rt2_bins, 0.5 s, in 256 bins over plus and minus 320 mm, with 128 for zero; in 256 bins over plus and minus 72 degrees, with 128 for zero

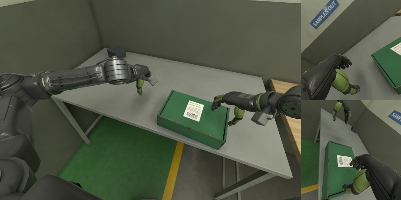R 496 -119 184, 7 8 -99, 62 77 11, 65, tips 15 7 124, 21 87 126, 4 87 125, -13 87 122, -28 89 109. L 521 220 216, 26 0 -97, -97 1 -26, 70, tips 15 -4 125, 21 -89 125, 4 -89 125, -13 -90 122, -28 -92 108. Base. Head 21 46. Camera 98 28 596, 65 25 -72, 36 -93 0

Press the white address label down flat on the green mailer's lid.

0 119 103 141 133 124 109 82 128 128 128 128 128 128 128 128 128 128 128 128 128 128 128 128 128 128 128 128 128 69 128 128 128 128 128 128 128 128 128 128 128 128 128 128 128 128 128 128 128 128
